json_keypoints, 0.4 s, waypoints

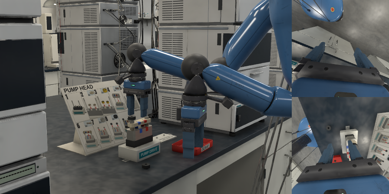R 558 -14 197, 0 0 -100, 97 -23 0, 48. L 264 287 182, 0 0 -100, 0 100 0, 94. Base. Camera 16 1274 506, 36 -92 -18, -93 -37 0
{"right": {"points": [557.7, -14.4, 316.5, 524.7, -6.5, 196.5, 591.0, -22.5, 196.6]}, "left": {"points": [263.6, 287.5, 301.9, 264.0, 344.4, 181.9, 264.0, 230.4, 181.9]}, "base": [0.0, 0.0, 0.000]}

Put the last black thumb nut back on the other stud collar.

{"right": {"points": [534.2, 6.9, 286.1, 505.8, -11.0, 166.0, 563.6, 25.2, 166.3]}, "left": {"points": [263.9, 287.4, 301.8, 264.3, 344.4, 181.8, 264.4, 230.4, 181.8]}, "base": [0.0, -0.1, 0.000]}
